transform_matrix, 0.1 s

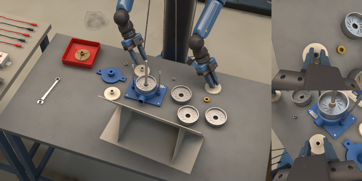R 373 -71 78, 35 54 -77, 84 -54 0, 38. L 372 297 31, 32 56 -77, 86 -50 0, 18. Base. Camera 1539 325 1426, -57 -21 -79, -32 95 -1
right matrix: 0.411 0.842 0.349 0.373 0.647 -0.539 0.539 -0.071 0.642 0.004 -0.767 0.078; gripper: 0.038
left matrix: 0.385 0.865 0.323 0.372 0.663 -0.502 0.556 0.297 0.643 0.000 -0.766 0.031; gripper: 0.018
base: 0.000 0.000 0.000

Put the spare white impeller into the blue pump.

right matrix: 0.412 0.842 0.348 0.373 0.646 -0.540 0.540 -0.071 0.642 0.003 -0.766 0.078
left matrix: 0.388 0.863 0.325 0.372 0.661 -0.506 0.554 0.297 0.642 0.000 -0.767 0.034; gripper: 0.000
